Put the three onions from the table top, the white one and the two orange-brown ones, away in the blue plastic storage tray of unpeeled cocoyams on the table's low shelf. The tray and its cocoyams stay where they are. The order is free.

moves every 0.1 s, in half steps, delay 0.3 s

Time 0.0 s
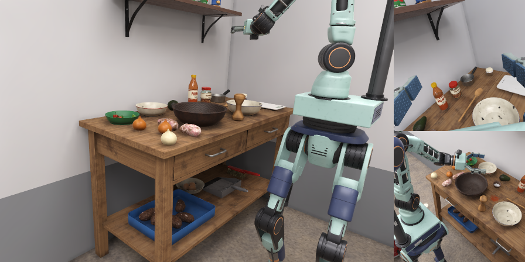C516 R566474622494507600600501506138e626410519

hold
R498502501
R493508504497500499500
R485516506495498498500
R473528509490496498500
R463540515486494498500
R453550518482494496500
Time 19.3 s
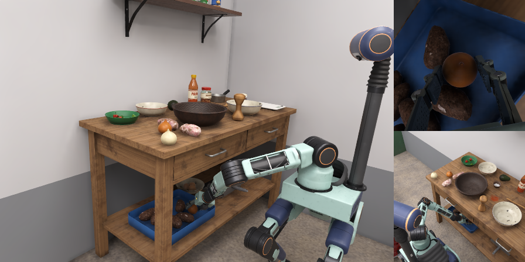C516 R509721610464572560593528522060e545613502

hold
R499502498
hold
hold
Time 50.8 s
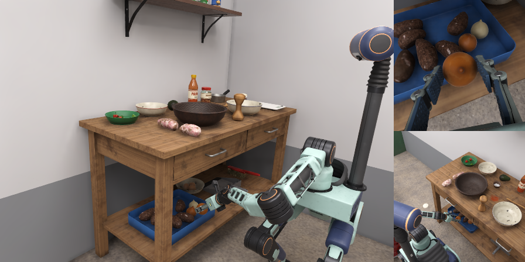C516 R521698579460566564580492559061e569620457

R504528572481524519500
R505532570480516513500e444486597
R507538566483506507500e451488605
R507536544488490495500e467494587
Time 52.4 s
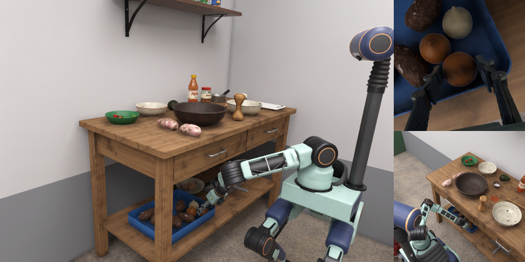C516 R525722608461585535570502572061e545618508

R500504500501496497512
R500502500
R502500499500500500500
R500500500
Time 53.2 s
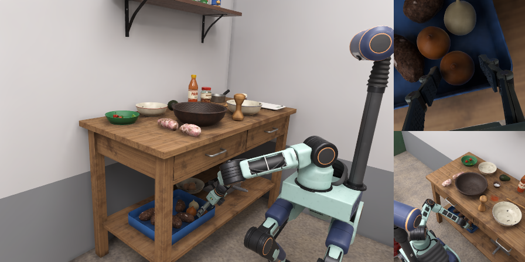C516 R525724609462586532564500577073e546619510

R499492498500508504500
R499490498501512506500
R496488497502516508500
R495482496501520511500
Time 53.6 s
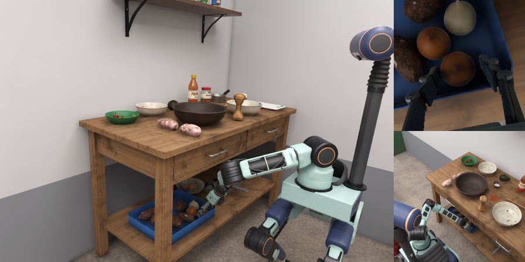C516 R525723609461586533566501575073e545618510

R495478496502524512500
R495476496501528515500
R495474496502530517500
R495474496502530517500
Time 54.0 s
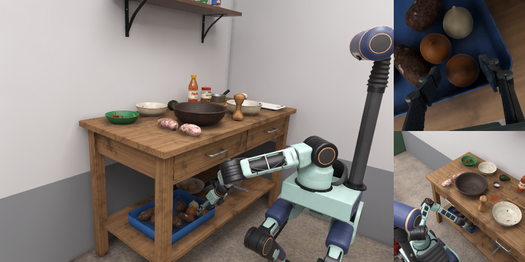C516 R525720608460583539575505566073e545614506

R495474496502530517500
R496472493504532516500
R496470484505528513540
R495466460512512505540
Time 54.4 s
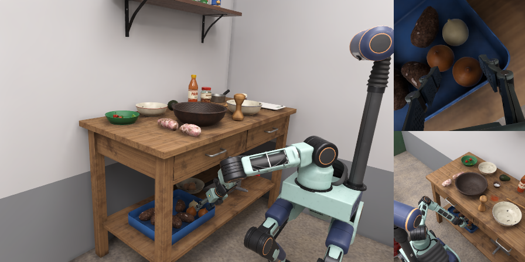C516 R523714607459577549586515548073e544609500

R496466437519494493540
R495466426521482484540
R497470429519478481540
R496472432519476481533
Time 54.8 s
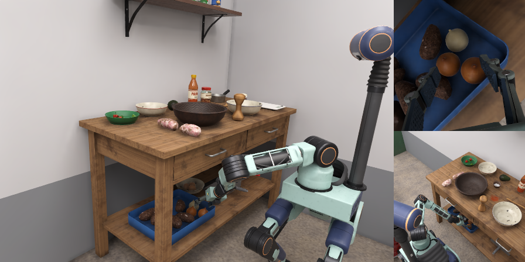C516 R523707600462571559591518537085e548607484

R496474432518476482500
R496476432518476482500
R495476430518476482500
R496476437518478482500
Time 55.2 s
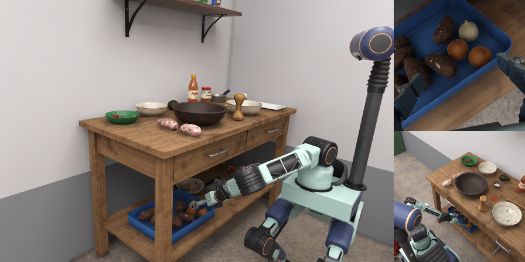C516 R522700585461567563585500553137e559608464

R497478447515480485500
R497482454511484487500
R498488465509488491500
R499494480504494495500
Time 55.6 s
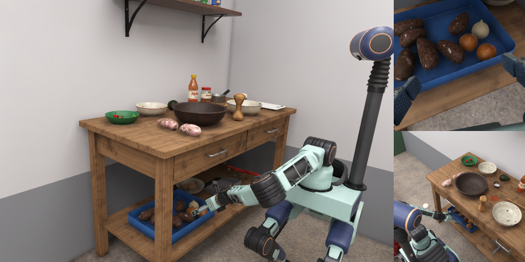C516 R521695570459564565574481565138e571607450

hold
R500500500
hold
hold
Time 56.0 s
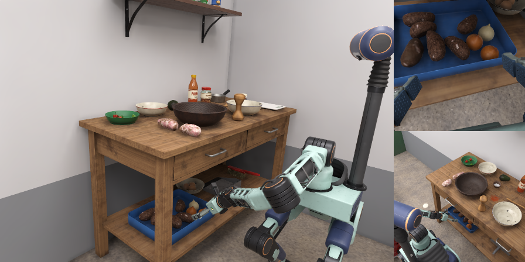C516 R521693564458563565567474569138e575606446

hold
hold
hold
hold
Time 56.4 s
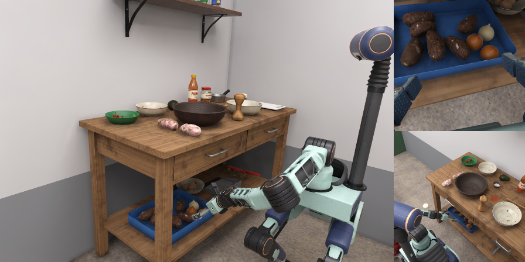C516 R521693564458563565567474569138e575606446

hold
hold
hold
hold
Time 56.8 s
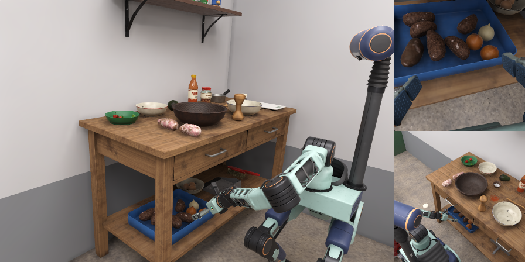C516 R521693564458563565567474569138e575606446

done
